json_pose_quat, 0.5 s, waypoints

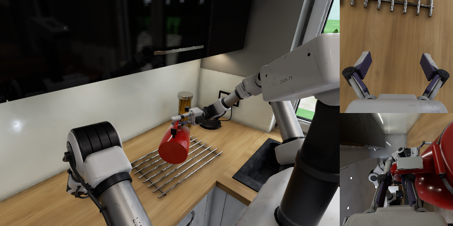R 592 -262 1194, 34 94 -3, 2 -3 -100, 16. L 609 48 970, 3 -64 -77, -100 -4 0, 96. Camera 63 329 1632, 62 -65 -44, -72 -69 1
{"right": {"position": [0.592, -0.262, 1.194], "rotation": [0.686, -0.707, 0.114, -0.130], "gripper": 0.016}, "left": {"position": [0.609, 0.048, 0.970], "rotation": [0.237, 0.679, -0.650, 0.246], "gripper": 0.096}}

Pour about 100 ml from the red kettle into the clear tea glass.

{"right": {"position": [0.601, -0.277, 1.202], "rotation": [0.714, -0.677, 0.141, -0.111], "gripper": 0.000}, "left": {"position": [0.608, 0.049, 0.971]}}
